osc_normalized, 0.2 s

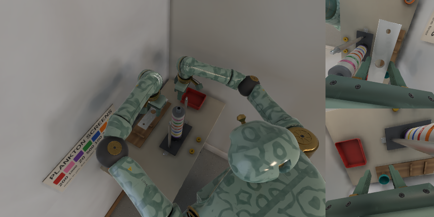R 602 -152 195, 3 2 -100, -46 89 1, 46. L 558 51 272, 1 -1 -100, 92 39 1, 43. Base. Camera 116 291 1051, 46 -30 -83, -57 -82 -1

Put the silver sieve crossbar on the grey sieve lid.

[0.038, -0.051, -0.265, -0.022, 0.050, -0.048, 0.17, -0.027, -0.117, 0.208, 0.011, 0.004, 0.024, 0.35, 0.000, 0.000, 0.000]
